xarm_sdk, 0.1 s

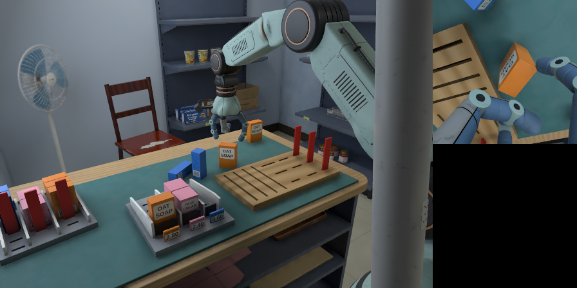R 577 -32 980, 1 0 -100, 62 -78 0, 67, tips 0 29 102, 41 24 147, -42 24 147. Base. Camera -195 536 1378, 76 -52 -40, -57 -82 -3
arm.set_servo_cartesian([577.3, -32.3, 980.1, 179.9, -0.3, 38.4])
arm.set_gripper_position(402)
arm.move_thumb(0.0, 28.7, 102.5)
arm.move_index(41.4, 23.9, 146.7)
arm.move_middle(-42.0, 24.0, 146.7)
base.move(0.0, 0.0, 0.0)

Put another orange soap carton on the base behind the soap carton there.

arm.set_servo_cartesian([576.9, -31.0, 964.1, 179.9, -0.3, 38.9])
arm.set_gripper_position(404)
arm.move_thumb(0.0, 28.6, 101.8)
arm.move_index(41.8, 24.0, 146.7)
arm.move_middle(-42.2, 23.9, 146.7)
base.move(-0.1, 0.0, 0.0)
